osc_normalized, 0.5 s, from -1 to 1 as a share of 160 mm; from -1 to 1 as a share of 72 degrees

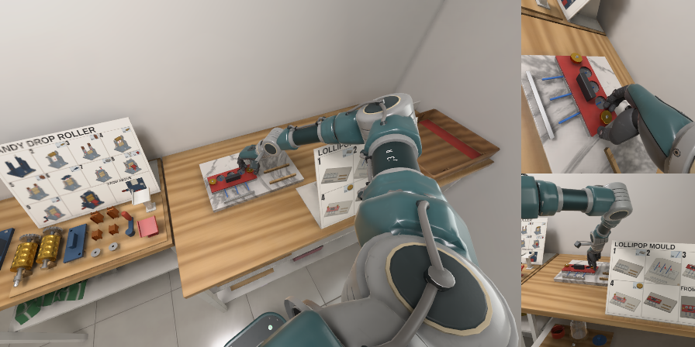R 591 -313 55, 1 -2 -100, 92 39 0, 38, tips 14 20 125, 24 73 125, 7 73 125, -10 40 66, -21 39 60. Base. Head -34 51. Camera 117 -48 700, 52 -35 -78, -56 -83 0

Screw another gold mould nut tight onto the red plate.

[0.120, 0.139, -0.002, 0.005, 0.007, 0.001, 0.38, 0.000, 0.000, 0.000, 0.000, 0.000, 0.000, 0.000, 0.000, 0.000, 0.000, 0.000, 0.000, 0.000, 0.000, 0.000, 0.000, 0.000, 0.000, 0.000, 0.000]
